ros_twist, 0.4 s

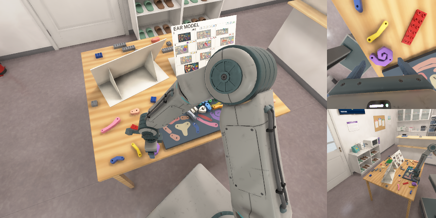R 101 422 58, 1 0 -100, 67 74 0, 94. Base. Head 48 58. Camera -30 201 788, 35 39 -85, 74 -67 0

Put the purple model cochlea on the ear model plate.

twist: {linear: {x: -0.006, y: 0.000, z: -0.030}, angular: {x: 0.00, y: 0.00, z: 0.00}}
gripper: {position: 0.094}
cmd_vel: {linear: {x: 0.000, y: 0.000}, angular: {z: 0.000}}
head: {pan: 0.00, tilt: 0.00}
